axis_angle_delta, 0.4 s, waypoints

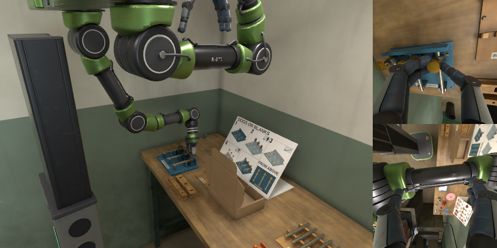R 261 -219 1630, 0 0 -100, 100 0 0, 126, tips 0 -75 146, 12 74 147, -12 74 147. L 564 222 940, 10 23 -97, -38 -89 -25, 16, tips 0 17 145, 12 -16 146, -12 -15 146. Base. Camera -189 -737 1642, 55 74 -39, 80 -60 0

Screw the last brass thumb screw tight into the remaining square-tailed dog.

right position: 0.0 0.0 0.0
left position: -0.2 0.1 0.2; rotation: -0.01 0.01 -1.00 62.3; gripper: 0.2; thumb: 0.0 -1.5 -0.6; index: 0.0 1.0 -0.4; middle: 0.0 1.1 -0.5
base: 0.0 0.0 0.0
